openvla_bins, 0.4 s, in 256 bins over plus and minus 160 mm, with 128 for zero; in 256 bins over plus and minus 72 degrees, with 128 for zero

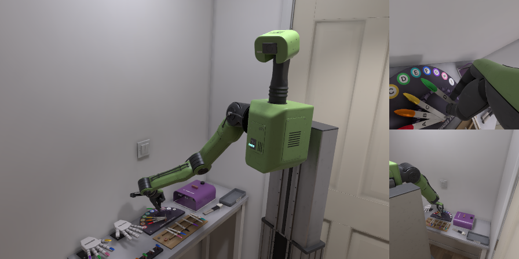R -189 420 1550, 27 92 30, 9 -33 94, 1, tips 15 35 124, 16 57 125, 6 44 72, -10 40 64. Base. Camera 902, 3 -96 -26

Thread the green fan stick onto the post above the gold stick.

128 128 127 131 143 133 1 128 128 128 128 128 128 128 128 128 128 128 128 128 128 128
